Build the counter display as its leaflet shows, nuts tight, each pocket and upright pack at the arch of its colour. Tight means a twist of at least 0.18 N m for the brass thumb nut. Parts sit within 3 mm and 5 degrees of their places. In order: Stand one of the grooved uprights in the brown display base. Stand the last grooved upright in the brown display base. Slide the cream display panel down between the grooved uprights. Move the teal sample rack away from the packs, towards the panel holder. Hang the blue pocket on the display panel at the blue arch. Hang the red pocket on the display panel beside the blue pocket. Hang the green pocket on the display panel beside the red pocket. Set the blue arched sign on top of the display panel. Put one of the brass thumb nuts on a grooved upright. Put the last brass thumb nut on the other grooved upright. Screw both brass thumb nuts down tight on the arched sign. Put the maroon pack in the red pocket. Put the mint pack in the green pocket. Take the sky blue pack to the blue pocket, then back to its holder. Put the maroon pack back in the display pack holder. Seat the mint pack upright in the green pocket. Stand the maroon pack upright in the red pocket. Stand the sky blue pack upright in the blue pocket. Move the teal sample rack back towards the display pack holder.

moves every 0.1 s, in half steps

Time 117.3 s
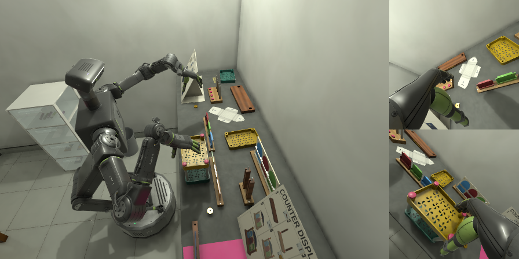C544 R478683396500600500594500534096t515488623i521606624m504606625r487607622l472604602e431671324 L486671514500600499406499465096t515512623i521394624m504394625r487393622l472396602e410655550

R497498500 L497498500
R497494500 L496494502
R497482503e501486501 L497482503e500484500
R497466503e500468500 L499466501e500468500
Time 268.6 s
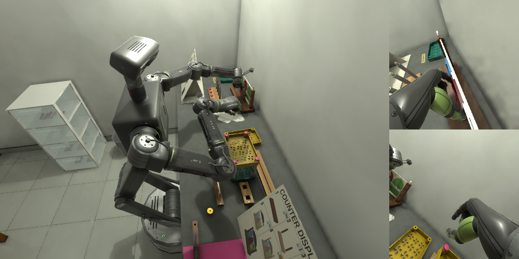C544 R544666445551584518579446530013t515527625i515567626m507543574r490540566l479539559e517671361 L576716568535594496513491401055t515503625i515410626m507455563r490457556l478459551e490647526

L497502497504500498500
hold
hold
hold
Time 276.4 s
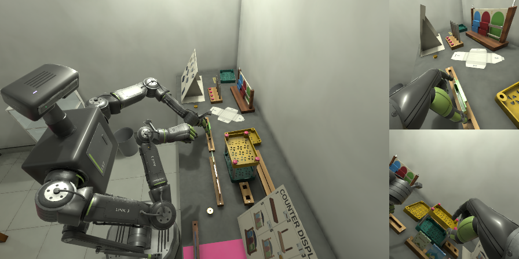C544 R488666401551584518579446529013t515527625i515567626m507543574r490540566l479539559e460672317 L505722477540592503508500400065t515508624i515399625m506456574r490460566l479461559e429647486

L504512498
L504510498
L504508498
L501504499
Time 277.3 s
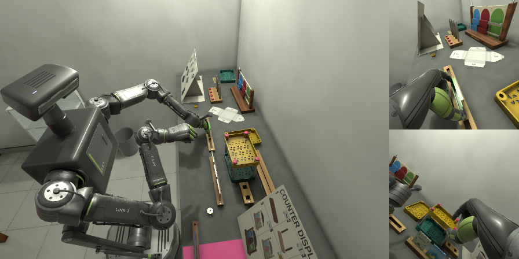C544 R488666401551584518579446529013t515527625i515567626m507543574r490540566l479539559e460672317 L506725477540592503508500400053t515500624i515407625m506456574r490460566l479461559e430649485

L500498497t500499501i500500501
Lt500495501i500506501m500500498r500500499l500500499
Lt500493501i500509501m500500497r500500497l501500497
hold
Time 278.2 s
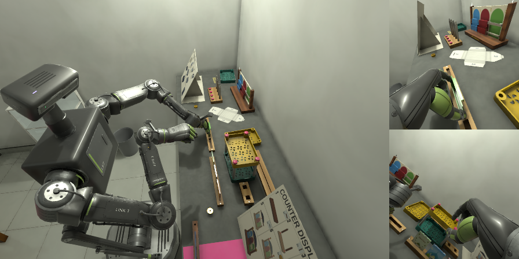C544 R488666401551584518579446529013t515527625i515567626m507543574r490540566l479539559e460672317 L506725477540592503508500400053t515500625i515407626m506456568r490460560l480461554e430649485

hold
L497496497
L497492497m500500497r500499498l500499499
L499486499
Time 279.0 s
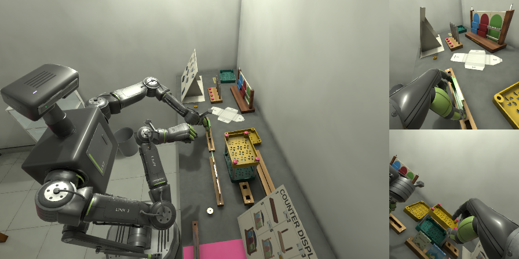C544 R488666401551584518579446529013t515527625i515567626m507543574r490540566l479539559e460672317 L505718477540591503508500400053t515500625i515407626m506455563r490458557l478459551e429646486

L490452499
L490456496r500499499l500499499
L491468497
L494482497
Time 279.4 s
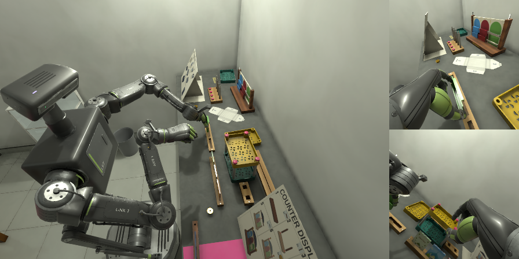C544 R488666401551584518579446529013t515527625i515567626m507543574r490540566l479539559e460671317 L504711477540591503508500400053t515500625i515407626m506455563r490457556l478458551e427643488

L497490497
hold
hold
hold
B501502499
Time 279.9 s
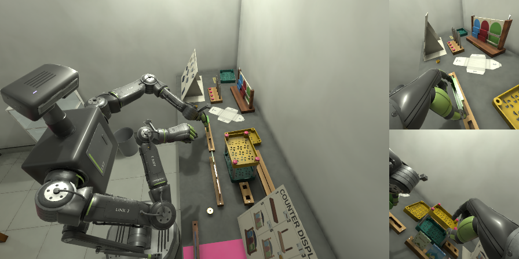C544 R488666401551584518579446529013t515527625i515567626m507543574r490540566l479539559e460672317 L504710477540592503508500400053t515500625i515407626m506455563r490457556l478458551e427642489

B504509496
B507518491
B511527486
B514535482
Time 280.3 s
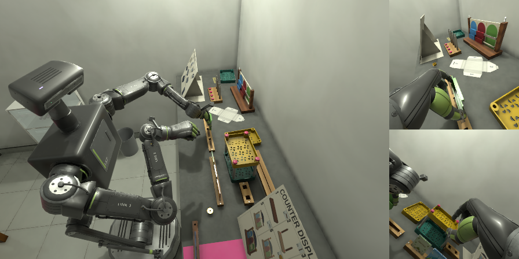C544 R492666405552584516580446527013t515527625i515567626m507543574r490540566l479539559e461671322 L510710481540591502505500400053t515500625i515407626m506455563r490457556l478458551e432643494

B518542479
B520547476
B522552474
B522555472
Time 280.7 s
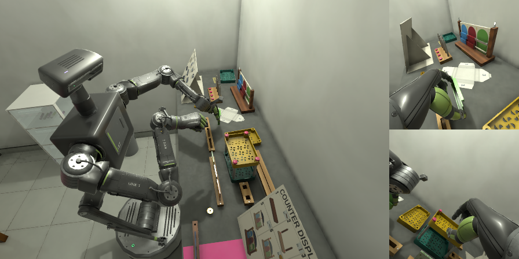C544 R502666419553584512581446521013t515527625i515567626m507543574r490540566l479539559e465671337 L526710493540592499498500400053t515500625i515407626m506455563r490457556l478458551e448643511

B523555472
B523553472
B522552473
B520549475
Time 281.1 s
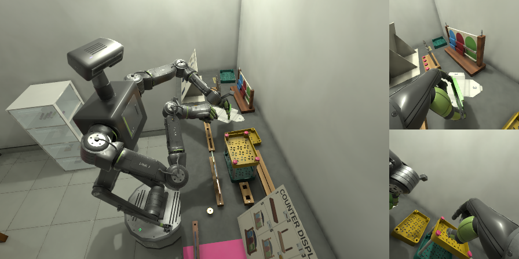C544 R514666433554584508583446514013t515527625i515567626m507543574r490540566l479539559e470672354 L544710504540592495489500401053t515500625i515407626m506455563r490457556l478458551e468642529

L497496497 B518543478
B515536481
B512529485
B508520490
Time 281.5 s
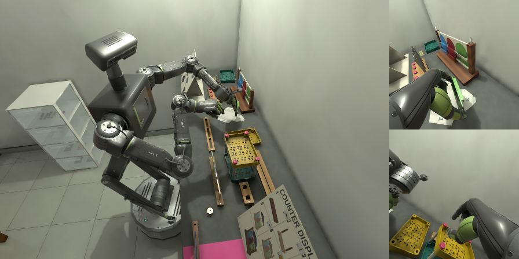C544 R522666441554584505584446509013t515527625i515567626m507543574r490540566l479539559e474672365 L556711511540592493484500401053t515500625i515407626m506455563r490457556l478458551e483642540

B504511495
hold
hold
hold
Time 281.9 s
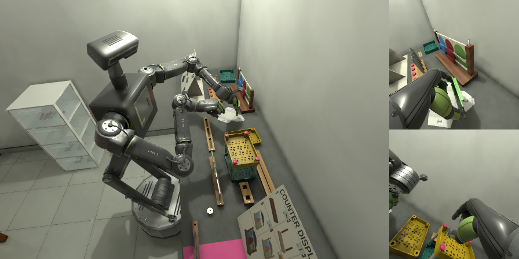C544 R523666441554584505583446509013t515527625i515567626m507543574r490540566l479539559e475672367 L557710511540591493483500401053t515500625i515407626m506455563r490457556l478458551e486642542

hold
hold
hold
hold
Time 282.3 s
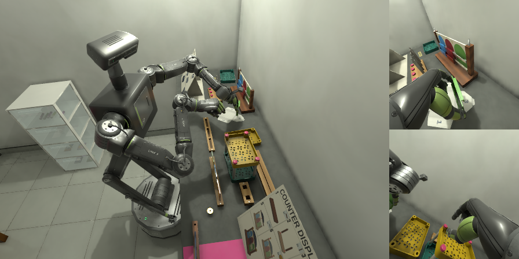C544 R523666442554584504584446509013t515527625i515567626m507543574r490540566l479539559e475671368 L557711511540592493483500401053t515500625i515407626m506455563r490457556l478458551e485643542

hold
hold
hold
L503498511500496500500
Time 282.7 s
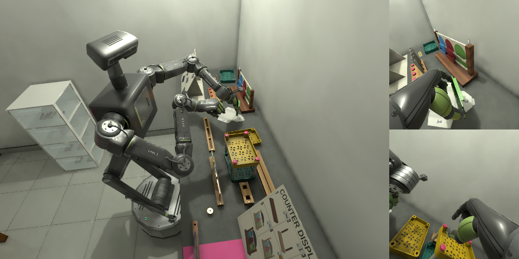C544 R523666441554584504584446509013t515527625i515567626m507543574r490540566l479539559e475671368 L557710511540591493484500401053t515500625i515407626m506455563r490457556l478458551e485642542

L511498527499492501500
L521500548494488503500
L530500564494484503500t502491500
L536500575494478503500
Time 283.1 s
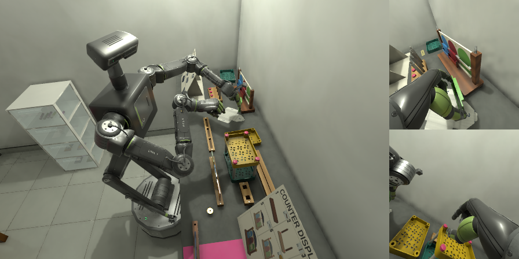C544 R523666442554584504584446509013t515527625i515567626m507543574r490540566l479539559e475672368 L563711524538592494495496400053t515500625i515407626m506455563r490457556l478458551e484643543

L537498577493478504500e508498491
L536498575493478504500e508498488
L531496569494480503500t499492501e512502484
L524498550496486502500
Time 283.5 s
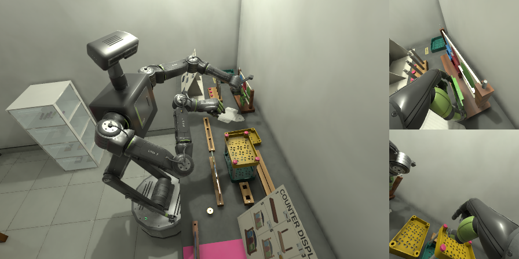C544 R523666442554584504584446509013t515527625i515567626m507543574r490540566l479539559e475672368 L571712540536593495511491401053t516500624i515407626m506455563r490457556l478458551e486643541

L515498534497490500500
L505496515
hold
hold
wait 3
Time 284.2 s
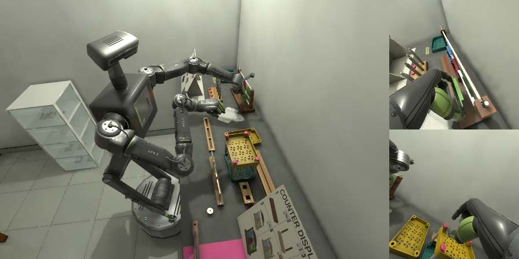C544 R523666442554584504584446509013t515527625i515567626m507543574r490540566l479539559e475672368 L572712543536593496513490401053t515500624i515408626m506455563r490457556l478458551e487643539

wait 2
L501500499
L510502501501500499500
L517502502
L517502502503500497500
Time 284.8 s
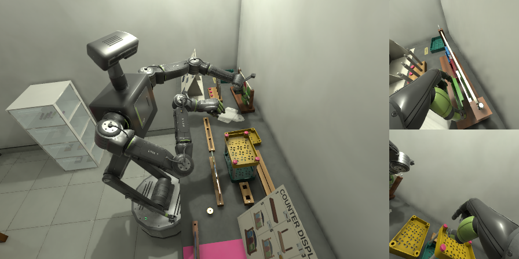C544 R523666442554584504584446509013t515527625i515567626m507543574r490540566l479539559e475672368 L575713544537593496513491401053t515500624i515408626m506455563r490457556l478458551e489644537

L516500501
L511500503
L506502500
L500506500
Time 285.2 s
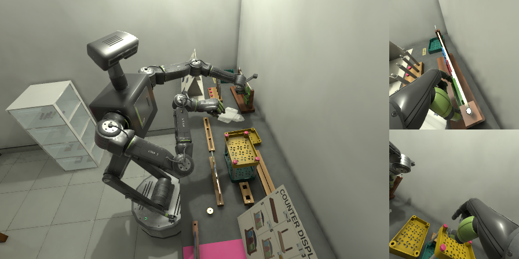C544 R523666442554584504584446509013t515527625i515567626m507543574r490540566l479539559e475672368 L578714544538593497513492401053t515500624i515408626m506455563r490457556l478458551e491646534

L499506501
L497504503
L499502501503500500500
L500504500
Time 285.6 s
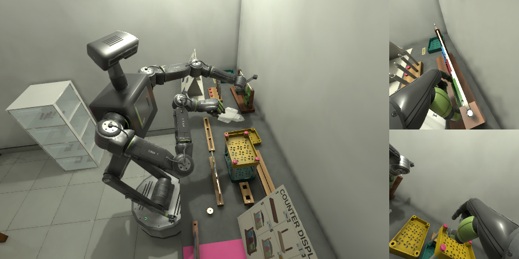C544 R523666442554584504584446509013t515527625i515567626m507543574r490540566l479539559e475672368 L578715545537593498513492401053t515500624i515408626m506455563r490457556l478458551e491647533

L500504497504500501500
L499502499
L499500499
hold
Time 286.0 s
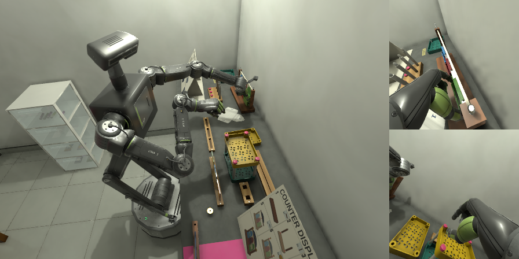C544 R523666442554584504584446509013t515527625i515567626m507543574r490540566l479539559e475672368 L579717545537593499513494401053t515500624i515408626m506455563r490457556l478458551e492648532

hold
hold
Rt500496501i500505501m499501504r500500501
Rt500484502i500518502m498505523r500499514l501499504
Rt500471501i502530501m497528545r498510539l501501526
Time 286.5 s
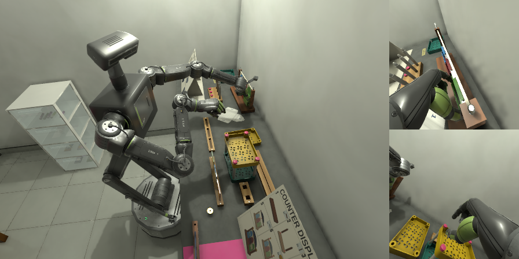C544 R523666442554584504584446509020t515523626i515573627m505543580r490539569l479538560e475672368 L579717545537593499513494401053t515500624i515408626m506455563r490457556l478458551e492648532

Rt500466498i503528498m499552545r496545554l497525546
Rt500474497i502521496m501552529r497565541l491559540
Ri502511497m499535509r499550518l491561519
Ri503508497m500517500r501523501l496539500
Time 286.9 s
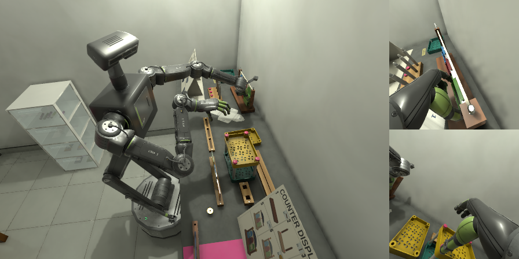C544 R523666442554584504584446509095t515489623i518602625m505597626r487596623l472587609e475672368 L579717545537593499513494401053t515500624i515408626m506455563r490457556l478458551e492648532

Ri503504499m499510499r501511498l500515495
Rl501507496 Lt501493501i500506501
Lt500498500i500502500
Lt500501500i500499500
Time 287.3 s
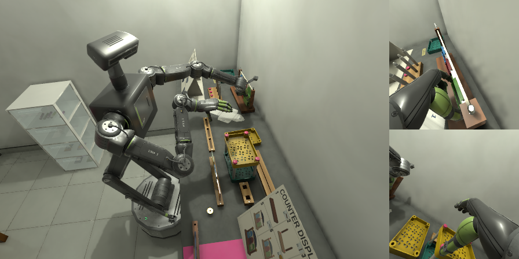C544 R523666442554584504584446509096t515488623i521606624m504606625r488606622l472601604e475672368 L579717545537593499513494401054t515500625i515407626m506455563r490457556l478458551e492648532

L497496497t500504500i500497500
Lt500504500i500496500
hold
Li500497500
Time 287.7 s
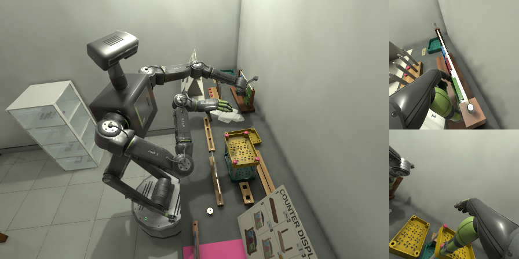C544 R523666442554584504584446509096t515488623i521606624m504606625r488606622l473601604e475672368 L579717545537593499513494401059t514504624i515405626m506455563r490457556l478458551e492648532

Li500497500
R497498497t500510501i500495501m500494500r500494500l500494503
R495502485500500503500t500516501i500488501m500487500r500488500l500489505 Li500497499
R493508466t500515501i500487501r500488500l500489505 L497498497
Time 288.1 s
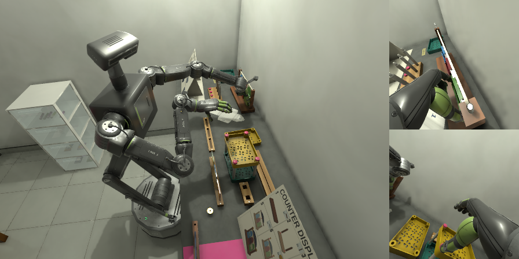C544 R523666440553584504584446509089t515496624i521600625m504601625r488601622l473595607e475672367 L579717545537593499513494401060t514505624i515404627m506455563r490457556l478458551e492648532

R493514441500500506500t500513500i500488500m500488500r500488500l500489502 Li500496499
R492522418499502510500t500513500i500488500m500488500r500488500l500488501e468508426
R490526403499502513500t500514500i500488500m500488500r500488500l500489500e458504413 L494494497
R488526397499500513500t500513500i500488500m500488500r500488500l500489500e447504408 L491494497
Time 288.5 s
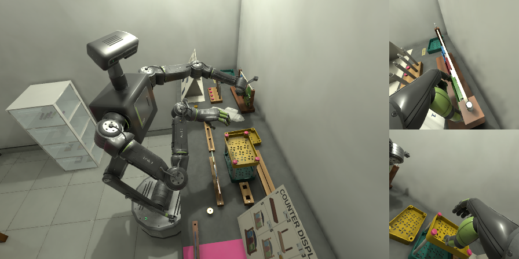C544 R521671424548588504587452508057t515513624i521584625m504585625r488585622l473580609e468674351 L579717544537593499513494401061t514505624i515402626m506455563r490457556l478458551e492647532

R488528397499500513500t500510500i500488500m500488500r500488500l500489500e440500410 L483492498
R488528397499502513500t500509500i500488500m500488500r500488500l500490500e434494410 L477488498
R486528398500502514500t500509500i500488500m500488500r500488500l500496500e428488413 L470480497i500498499
R485528397500502514500t500499500i500499500m499500500r500494500l500500499e422482417 L467470497
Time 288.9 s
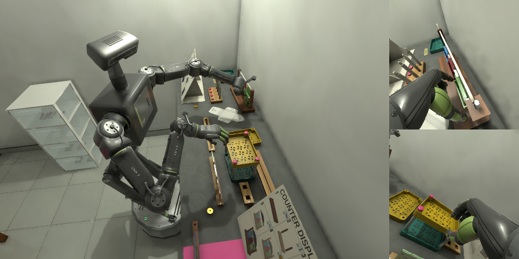C544 R519678402539592503592461508031t515524624i521569626m504571625r488570622l473569609e453673331 L574715544537593500513494401061t515505624i515401626m506455563r490457556l478458551e489646537

R482528397499502513500t500506499i500496499m500499500r500494500l500498500e416474420 L467460494t500501500i500501500m500501505r500501502l500501501
R478530399499500510500t500499500i500499500m500499500l500498500 L467456494i500501500m500500506r500502506l501502505
R473530400499500510500t501507498i500494499m500495499 L476464496i500501500m500500506r500502505l500502504
R471530400499502510500t501511497i500493499m500495499 L484476496m500500506r500503504l501501506
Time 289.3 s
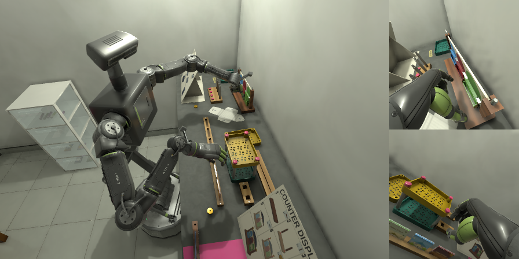C544 R514684380531595502595469508025t515527624i521566625m504568625r488565622l473567609e433666315 L568707543537593500513494401062t515506624i515402625m506456569r490459560l478460554e484642543

R471530400499502510500t500501500i501500500m501500500 L491486497i500499500m500501505r500502504
R472530402500502511500t500503500i500499500m500499500 Ll501500504
R469530402500502511500t499496502i500502501m500498501 Lm500500502
R469530402499500510500t500501500i500498500m500499500 Lr500499502
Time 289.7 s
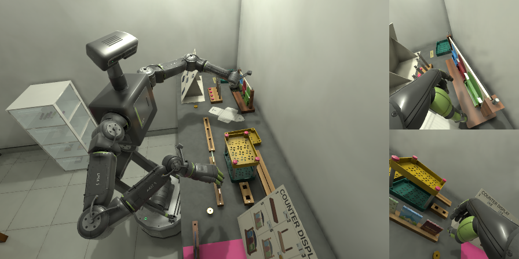C544 R507692358523597502597477507018t515532623i521564625m504566625r488564622l473567609e413653306 L568705543537593499513494401062t515506624i515401625m506457573r490461564l479461559e484641544

R471530403499500510500t500497501i500501500m500498500
R471530400499502510500t500498501m500499500
R469530402499502510500
R471532403499500510500 Lr500500501
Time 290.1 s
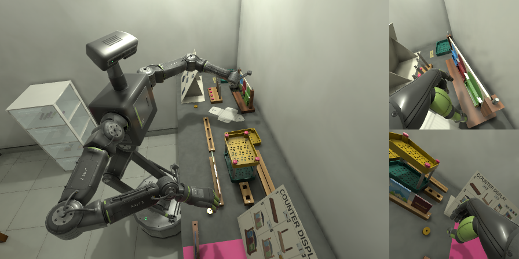C544 R500699336515599501599485506020t515529624i521564625m504565625r488564622l473567609e401639304 L567705543537593499513494401062t515506624i515401625m506456574r490460565l479460559e484641544

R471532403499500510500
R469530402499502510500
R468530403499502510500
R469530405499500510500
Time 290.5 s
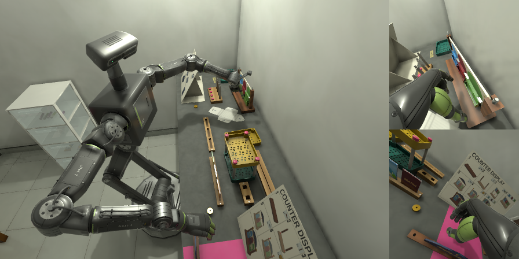C544 R494706314508600500600492506021t515529625i521565625m504564625r488564622l473567609e396632304 L568706543537593499513494401062t515506624i515401625m506456574r490460566l479461559e484641544

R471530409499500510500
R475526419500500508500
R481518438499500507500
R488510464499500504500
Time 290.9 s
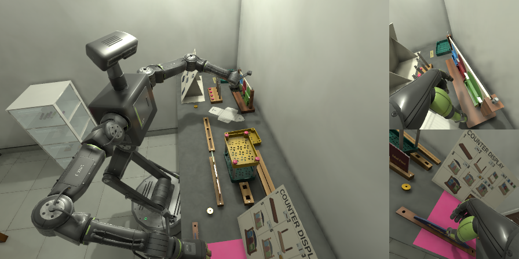C544 R489712296501600500600499505021t515529625i521565625m504564625r488564622l473567609e396633304 L568705543537593500513494401062t515506624i515401625m506456574r490460566l479461559e484641544

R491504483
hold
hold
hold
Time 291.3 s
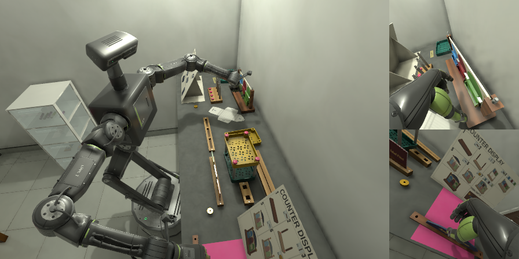C544 R488713294500600500600500505021t515529625i521565625m504564625r488564622l473567609e396633304 L568705543537593500513494401062t515506624i515401625m506456574r490460566l479461559e484641544

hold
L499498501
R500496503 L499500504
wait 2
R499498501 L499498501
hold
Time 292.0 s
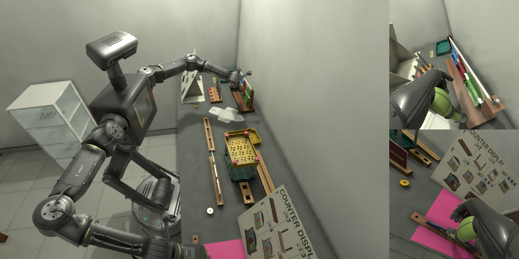C544 R488712294500600500600500505021t515529625i521565625m504564625r488564622l473567609e396633304 L568706543537593500513494401062t515506624i515401625m506456574r490460566l479461559e484641544

R499498499
R498498487
R496498472
R496498452
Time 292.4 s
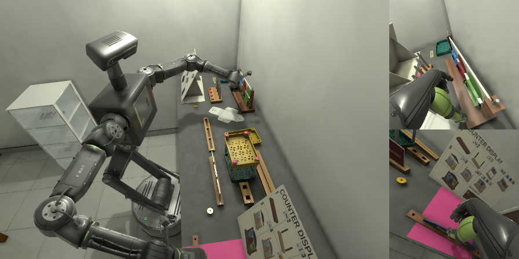C544 R488713290500600500600500505021t515529625i521565625m504564625r488564622l473567609e397634304 L568706543537593500513494401062t515506624i515401625m506456574r490460566l479461559e484641544

R497496439
R497496445
R496498463
R497498483499500501500
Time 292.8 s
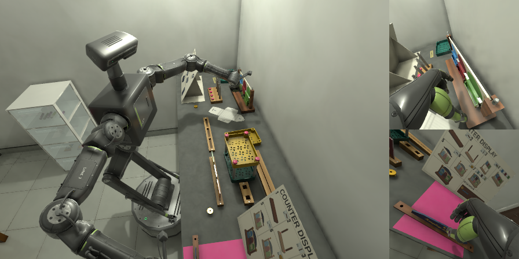C544 R487713279500600500600500505021t515529625i521565625m504564625r488564622l473567609e399637304 L568706543537593500513494401062t515506624i515401625m506456574r490460566l479461559e484641544

hold
hold
hold
R497508500 L499498501
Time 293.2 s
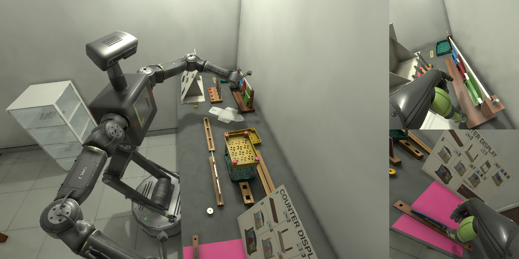C544 R487712279500600499600500505021t515529625i521565625m504564625r488564622l473567609e399638304 L568706543537593500513494401062t515506624i515401625m506456574r490460566l479461559e484641544

R497520500
R497530503
R497534503
R499534501
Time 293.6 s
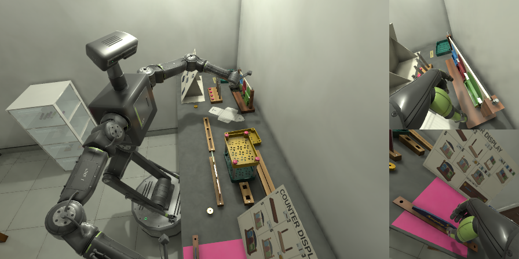C544 R487720279500600499600501505021t515529625i521565625m504564625r488564622l473567609e400641304 L568706543537593500513494401062t515506624i515401625m506456574r490460566l479461559e484641544

R499530501
R499526501
R497524500
R499520501
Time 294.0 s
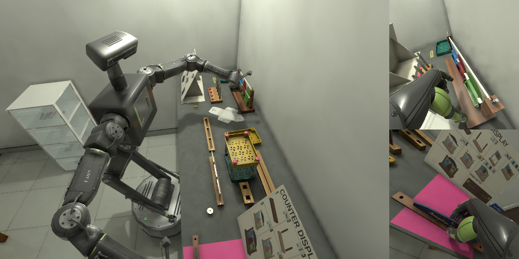C544 R487726279500600499600500505021t515529625i521565625m504564625r488564622l473567609e402645304 L568706543537593500513494401062t515506624i515401625m506456574r490460566l479461559e484641544

R499512501
R499504501
hold
hold
Rt500506499i500497500m500495500r500495500l500495500
